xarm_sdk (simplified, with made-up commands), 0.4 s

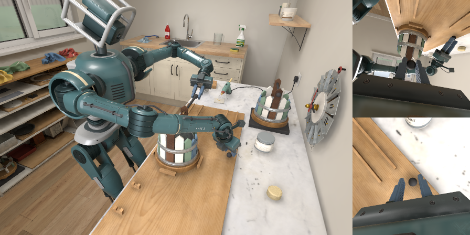R 623 25 905, 24 41 -88, 87 -50 0, 34. L 407 184 1067, -1 -88 -47, 100 -1 -1, 22. Base. Camera 637 -705 1501, -30 80 -53, 93 36 2
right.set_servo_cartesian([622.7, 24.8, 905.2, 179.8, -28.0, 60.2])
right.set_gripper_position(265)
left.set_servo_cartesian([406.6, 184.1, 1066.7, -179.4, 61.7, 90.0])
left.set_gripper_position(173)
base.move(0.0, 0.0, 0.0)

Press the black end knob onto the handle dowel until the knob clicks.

right.set_servo_cartesian([622.6, 24.3, 894.3, 179.8, -28.0, 60.2])
left.set_servo_cartesian([406.6, 184.1, 1066.8, -179.3, 61.8, 90.1])
left.set_gripper_position(0)
base.move(-0.1, 0.0, 0.0)
